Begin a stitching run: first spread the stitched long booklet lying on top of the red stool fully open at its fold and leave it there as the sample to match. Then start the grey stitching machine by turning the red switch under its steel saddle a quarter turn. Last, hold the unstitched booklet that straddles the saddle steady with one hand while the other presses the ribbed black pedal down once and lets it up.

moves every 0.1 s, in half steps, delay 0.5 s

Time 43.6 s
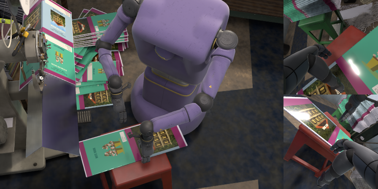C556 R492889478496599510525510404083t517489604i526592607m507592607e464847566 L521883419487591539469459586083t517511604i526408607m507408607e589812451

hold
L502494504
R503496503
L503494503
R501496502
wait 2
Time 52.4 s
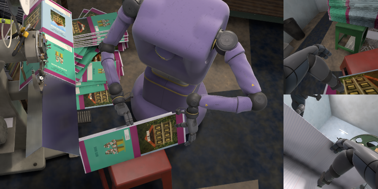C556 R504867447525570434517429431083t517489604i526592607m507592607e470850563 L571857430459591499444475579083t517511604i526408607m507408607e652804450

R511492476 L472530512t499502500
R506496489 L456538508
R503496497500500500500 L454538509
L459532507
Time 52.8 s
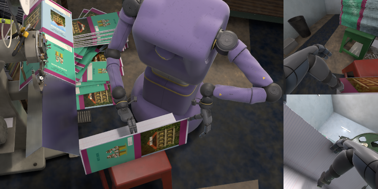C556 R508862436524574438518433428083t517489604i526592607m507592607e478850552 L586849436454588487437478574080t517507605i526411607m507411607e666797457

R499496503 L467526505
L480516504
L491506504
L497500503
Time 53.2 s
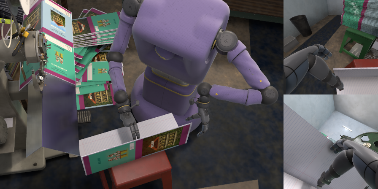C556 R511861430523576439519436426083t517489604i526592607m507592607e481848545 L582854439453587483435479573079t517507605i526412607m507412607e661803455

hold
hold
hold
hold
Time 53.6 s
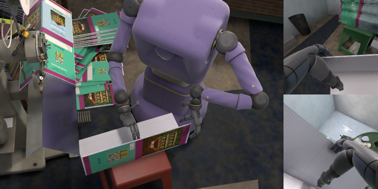C556 R511861429523576440519436426083t517489604i526592607m507592607e481848545 L575861440453587483435479573079t517507605i526412607m507412607e654809453

R499498503i500501499
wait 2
L498498501
hold
Rt500505501i500493500m500493500 L500498500t500495500i500504500m500504500
R500496504501500502500t500512501i500487500m500487500 L504498494501500502500
R496496506501502502500t500514501i500487500m500487500 L508500483501498506500t500496501i500502500m500501500
R490498511501504506500t500513500i500487500m500487500 L516504462502496510500t500487501i500509500m500505500
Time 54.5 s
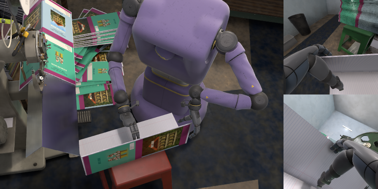C556 R511861430523576440519436426083t517489604i526592606m507592606e481848545 L575861440453587483435478573079t517507605i526412607m507412607e653810453

R483500521503506512500t500512500i500487500m500487500 L522508445504496514500t500495501i500503500m500502500
R472500532504508518500t500508500i500492500m500492500 L524516435505496517500t500495500i500503500
R464500537504510524500t500510500i500494500m500497500 L526524434506496519500t500508499i500498500m500498500e532476512
R458502544505512531500t500504500i500496500m500496500 L525532437508498518500t500509499
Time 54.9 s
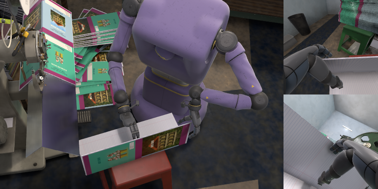C556 R510861430522577440519436426076t517494605i526586606m507586606e481848545 L575861439452586484435478573073t517503606i526415607m507415607e654809453

R454502549505514533500t500499500i500499500m500499500e496512541 L523538438508498518500t500509499
R452502549505516533500t501512498i500490498m500494499e485506541 L521548443511496519500t500505499
R452502549504516533500t499500500i500499500m500499500e492506541 L521556447511496519500t500502499
R452504551504514533500t500511499i500492499m500496500e509512540 L516562456511498519500t500498500
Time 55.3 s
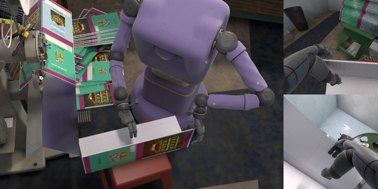C556 R506861434513579440521439424045t517509606i526570606m507570606e482851549 L579864428445582485435470570062t517496607i526419607m507419607e661806456

R452504549505514533500t500496501i500502501m500502501e512512538 L513562464512500517500t500497500
R452504549505514533500 L510560472511500515500
R450504550505516533500 L506556480510498513500t500498500
R452504549505516533500t500497500 L503550488508498509500
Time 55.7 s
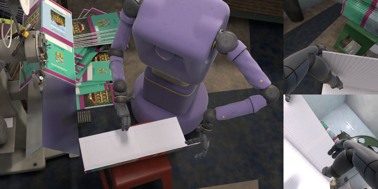C556 R496862444488581443527448419036t517515605i526566606m507566606e481854558 L584874414434574489439456566073t517506606i526417607m507417607e665803458

R452504549506514534500 L503540492506500508500
R452504549506514534500 L506534499503500507500
R452504549505516533500 L514528507503500503500t500506500i500494500m500494500
R452506549504516533500 L532518519503500501500t500509499i500491500m500491500
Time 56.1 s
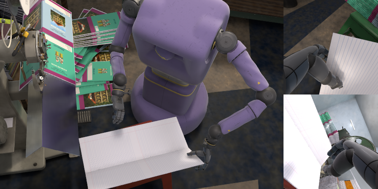C556 R484863454462577448530458415032t517517606i526565607m507565607e483856568 L587888406425566495445443561071t517503605i526417607m507417607e663808458

R450506550504514533500 L550510529
R452506549505514533500 L564504537
R449506548505516533500 L570496541
R451506548505516533500 L563480540
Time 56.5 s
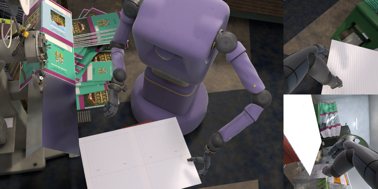C556 R473864465438566457530469410036t517514606i526566607m507566607e484857577 L588899404421561498449435557070t517502605i526417607m507417607e659812458

R449506548505514533500 L546462537
R449508548505514533500 L520432531501500502500
R449508548504516535500e509498525 L497406523
R450506550504516533500e508496523 L488396518
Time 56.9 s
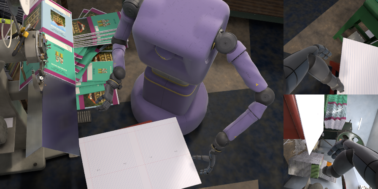C556 R461866476419549467526479406036t517514606i526566607m507566607e486857586 L598902410420560499450434556083t517511604i526408607m507408607e665811462

R448506551505514533500 L486402519
R447506549505514533500 L489428516
R450506546505514533500 L493458509
R458504540504514529500 L498480505
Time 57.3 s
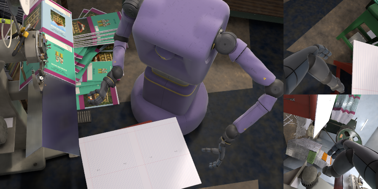C556 R450867487407528478519489403036t517514606i526566607m507566607e489857593 L609894417420560499450434556083t517511604i526408607m507408607e675802467

R464502533501510523500
R476500521502506514500
R490500511501504506500
R498498505
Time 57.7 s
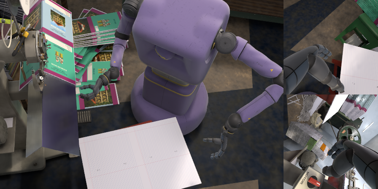C556 R438868498401504489510496401036t517514606i526566607m507566607e490855598 L606874420420560499450434556083t517511604i526408607m507408607e681791471

hold
hold
R500498500
hold
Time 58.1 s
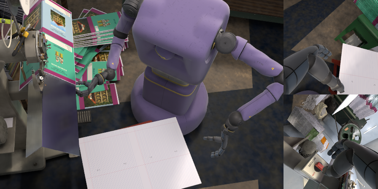C556 R430869505401487497503500400036t517514606i526566607m507566607e487854600 L606872420420560499450434556083t517511604i526408607m507408607e682790472

hold
L498496501
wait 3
R489494500t500504499i500497499m500498499 L499498503
R475490498t500511498i500493498m500496499
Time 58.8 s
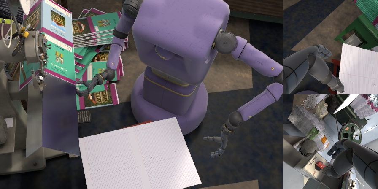C556 R430869505401486497503500400036t517514606i526566607m507566607e487854600 L606872420420560499450434556083t517511604i526408607m507408607e681790472

R462488497t500505499i500496499m500498499
R452490499t501511498i500492498m500496499
R454492500t500496501i500501501m500501501
R465492500500500500500t500500501i500497501m500497501
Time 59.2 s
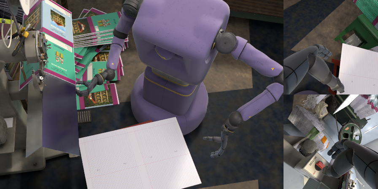C556 R430869505401487497503500400036t517514606i526566607m507566607e487854600 L606872420420560499450434556083t517511604i526408607m507408607e681790472

R477494501t499500501i500497501m500497501
R486496502m500496500
Rt500503500i500495500m500495500
Rt500503500i500495500m500495500
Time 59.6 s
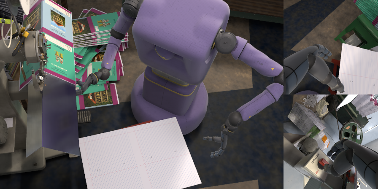C556 R421867504401486497503500400020t517524604i526560605m507560605e483854599 L606872420420560499450434556083t517511604i526408607m507408607e681790472

Ri500498500
Rt500498501i500501500m500494500
R499496503496500500500t500498500
R499496503491500500500
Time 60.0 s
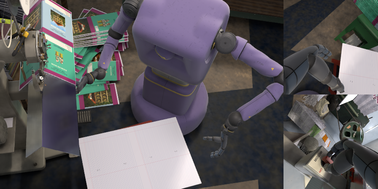C556 R416867504401486497503500400018t517523605i526558606m507558606e480853598 L606872420420560499450434556083t517511604i526408607m507408607e681790472

R499496503480500498500m500493500
R499496503465500495500m500493499
R497494503451502493500
R497494503437502490500m500493499
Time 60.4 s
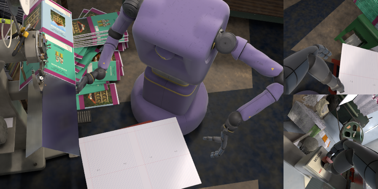C556 R417867504401486497503500400017t517524606i526556607m507556607e480853598 L606872420420560499450434556083t517511604i526408607m507408607e681790472

R497494503428500490500
R498494505424500490500
R498494505421502489500
R498496505421502489500
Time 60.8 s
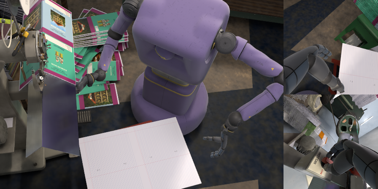C556 R417867504401489499503480402017t517523605i526556607m507556607e480853597 L606872420420560499450434556083t517511604i526408607m507408607e681790472

R498498505425500489500t501507499i500493497m500495498
R499498507430500489500t502520494i500484493m500490496
R499500507436500489500t503530487i500476488m500486494
R501502506443500490500t504532485i500475486m500485493
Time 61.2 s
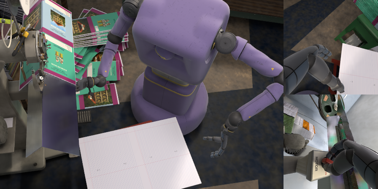C556 R417866504400499503499433426018t517523605i526556608m507556608e479854590 L606872420420560499450434556083t517511604i526408607m507408607e681790472

R501502506455502491500
R500502504466502491500
R500504504475502493500
R500504504484500494500
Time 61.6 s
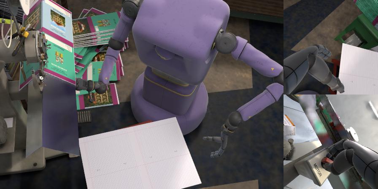C556 R416865504400508500492405471014t517525605i526555607m507555607e482856580 L606872420420560499450434556083t517511604i526408607m507408607e681790472

R500504504493500494500
hold
hold
hold
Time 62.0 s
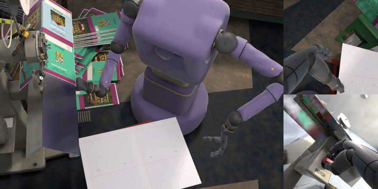C556 R416865504401513497487401502013t516526605i526555607m507555607e484857573 L606872420420560499450434556083t517511604i526408607m507408607e681790472

hold
hold
hold
hold
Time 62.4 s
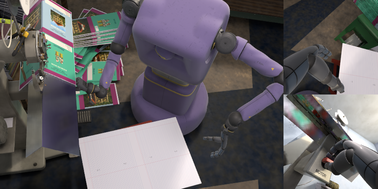C556 R416865504401513496486401508013t516527605i526555607m507555607e484857572 L606872420420560499450434556083t517511604i526408607m507408607e681790472

R502504504505500496500t504528487i500477488m500487494 L492494506497504499500
R504504505507500497500t502508499i500495498m500503500 L481490511493508499500
R512502503513502499500t500479503i500522502m500525502 L460482519484514498500
R526498504515502500500t500463500i500535499m500533500 L447478528477520497500
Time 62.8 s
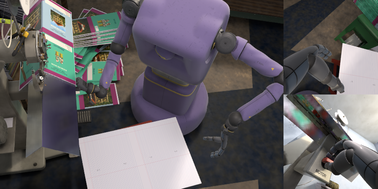C556 R416865504401513496486401508013t516527605i526555607m507555607e484857572 L606872420420560499450434556083t517511604i526408607m507408607e681790472

R545492502515500500500t500463497i500532498m500529499 L438476533474522496500
R556498504516498497500t500478496i500517497m500517497 L436476534474524496500
R545524518516498487500t500492498 L434474533474524496500e480522480
R525552533515498474500 L434474533474524496500
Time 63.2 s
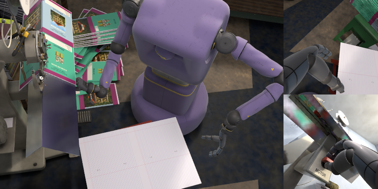C556 R417866504401513497486401504015t518527605i526557607m507557607e484857573 L603871421420560500452437561083t517511604i526408607m507408607e681790472

R516566541514498468500 L434472533474524496500
R515568544512498467500 L435474535475524498500
R517568545512498467500 L432474534473524499500
R517566545513498466500 L432476534472524497500
